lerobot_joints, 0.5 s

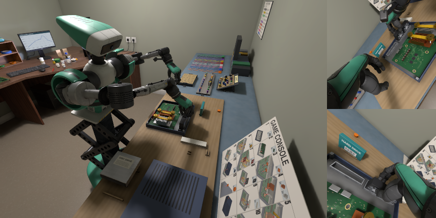R joints 110 9 -105 90 61 -72 90, 548 90 75, 2 2 -100, 100 1 2, 20, tips 15 29 124, 23 64 125, 6 64 125, -10 42 56, -22 42 51. L joints 145 107 -118 134 88 -73 5, 399 321 163, 1 0 -100, -91 42 0, 32, tips 15 -23 124, 24 -70 125, 6 -70 125, -10 -40 66, -21 -39 60. Torso joints 204. Base. Camera 698 -702 644, -29 78 -55, 94 34 -1
{"right_j1.pos": 109.6, "right_j2.pos": 8.7, "right_j3.pos": -105.1, "right_j4.pos": 89.9, "right_j5.pos": 60.5, "right_j6.pos": -71.7, "right_j7.pos": 90.0, "right_grip.pos": 21, "right_thumb_x.pos": 14.8, "right_thumb_y.pos": 29.0, "right_thumb_z.pos": 124.3, "right_index_x.pos": 23.4, "right_index_y.pos": 64.2, "right_index_z.pos": 125.1, "right_middle_x.pos": 6.0, "right_middle_y.pos": 63.9, "right_middle_z.pos": 125.2, "right_ring_x.pos": -10.4, "right_ring_y.pos": 42.4, "right_ring_z.pos": 56.1, "right_little_x.pos": -21.8, "right_little_y.pos": 41.6, "right_little_z.pos": 50.7, "left_j1.pos": 145.3, "left_j2.pos": 106.7, "left_j3.pos": -118.2, "left_j4.pos": 133.7, "left_j5.pos": 88.3, "left_j6.pos": -72.5, "left_j7.pos": 5.5, "left_grip.pos": 33, "left_thumb_x.pos": 15.4, "left_thumb_y.pos": -23.2, "left_thumb_z.pos": 124.3, "left_index_x.pos": 23.8, "left_index_y.pos": -70.4, "left_index_z.pos": 125.4, "left_middle_x.pos": 6.4, "left_middle_y.pos": -70.2, "left_middle_z.pos": 125.4, "left_ring_x.pos": -9.7, "left_ring_y.pos": -40.0, "left_ring_z.pos": 66.0, "left_little_x.pos": -21.5, "left_little_y.pos": -39.1, "left_little_z.pos": 59.8, "t1.pos": 204.1, "forward.pos": 0.0, "left.pos": 0.0, "turn_left.pos": 0.0}

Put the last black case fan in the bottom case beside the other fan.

{"right_j1.pos": 108.7, "right_j2.pos": 8.5, "right_j3.pos": -105.6, "right_j4.pos": 89.6, "right_j5.pos": 59.8, "right_j6.pos": -71.3, "right_j7.pos": 90.3, "right_grip.pos": 5, "right_thumb_x.pos": 16.5, "right_thumb_y.pos": 45.2, "right_thumb_z.pos": 119.9, "right_index_x.pos": 22.7, "right_index_y.pos": 57.6, "right_index_z.pos": 123.2, "right_middle_x.pos": 5.8, "right_middle_y.pos": 55.9, "right_middle_z.pos": 122.2, "right_ring_x.pos": -10.1, "right_ring_y.pos": 42.3, "right_ring_z.pos": 56.3, "right_little_x.pos": -21.4, "right_little_y.pos": 41.6, "right_little_z.pos": 50.7, "left_j1.pos": 145.3, "left_j2.pos": 106.6, "left_j3.pos": -118.3, "left_j4.pos": 133.5, "left_j5.pos": 88.3, "left_j6.pos": -72.4, "left_j7.pos": 5.5, "left_grip.pos": 34, "left_thumb_x.pos": 15.8, "left_thumb_y.pos": -23.3, "left_thumb_z.pos": 124.3, "left_index_x.pos": 24.0, "left_index_y.pos": -71.1, "left_index_z.pos": 125.6, "left_middle_x.pos": 6.4, "left_middle_y.pos": -70.2, "left_middle_z.pos": 125.4, "left_ring_x.pos": -9.7, "left_ring_y.pos": -39.9, "left_ring_z.pos": 66.0, "left_little_x.pos": -21.3, "left_little_y.pos": -39.2, "left_little_z.pos": 59.1, "t1.pos": 203.9, "forward.pos": -0.1, "left.pos": 0.0, "turn_left.pos": 0.0}
